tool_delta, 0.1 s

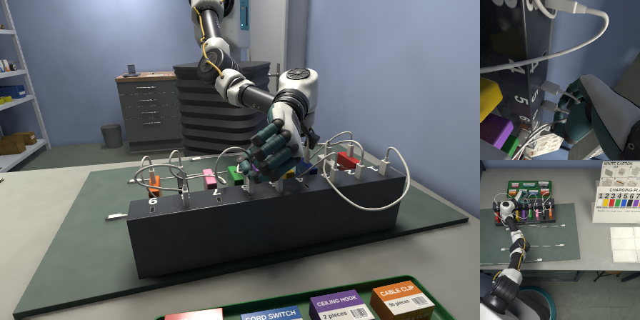R 2 190 385, -81 47 -36, 39 -3 -92, 1, tips 17 31 106, 19 50 107, 6 44 74, -10 40 66, -22 39 59. Base. Camera 347, -1 39 92, 100 2 0

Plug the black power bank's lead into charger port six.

R512497507500500499499t500508497i501494497m501500498r500500497l501500497 B500500500
